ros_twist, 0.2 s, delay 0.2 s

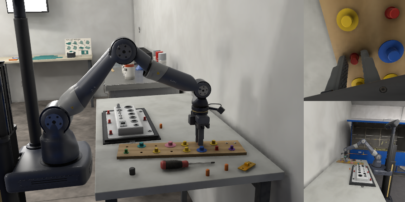R 623 -36 28, -1 0 -100, -2 -100 0, 24. Base. Camera 237 -1196 531, 16 95 -26, 99 -17 -3

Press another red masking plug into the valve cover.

twist: {linear: {x: 0.000, y: 0.000, z: 0.000}, angular: {x: 0.00, y: 0.00, z: 0.00}}
gripper: {position: 0.000}
cmd_vel: {linear: {x: 0.000, y: 0.000}, angular: {z: 0.00}}
